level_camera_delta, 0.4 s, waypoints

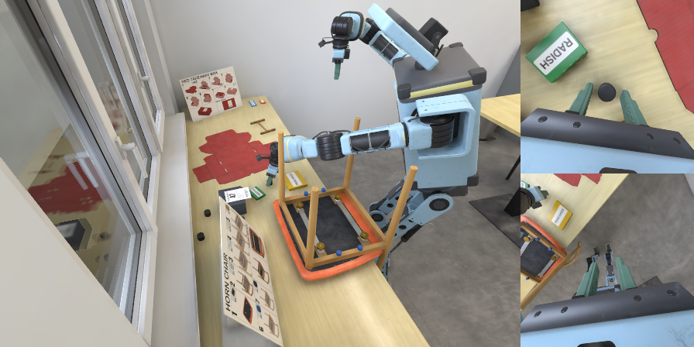R 330 476 1309, 0 100 0, 30 0 95, 32. L -8 922 1100, -26 96 8, 28 0 96, 50. Base. Camera 945, -4 62 78, 100 6 0

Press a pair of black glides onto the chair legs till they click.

R500500500 L500505500499501501460 B500500500
